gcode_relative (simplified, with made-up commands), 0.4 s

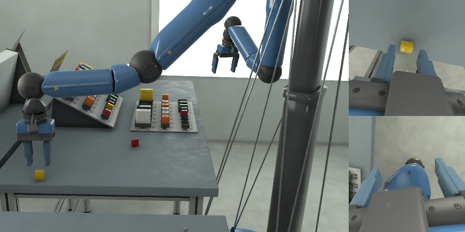R 364 -384 143, 17 -10 -98, -57 -82 -2, 94. L 441 663 52, 0 0 -100, -81 -58 0, 40. Base. Camera -440 1363 588, 49 -80 -34, -85 -53 4

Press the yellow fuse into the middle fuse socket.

T2 G91 G1 X-0.9 Y2.5 Z-29.3 A-0.1 B0.1 C-0.8 S0.0
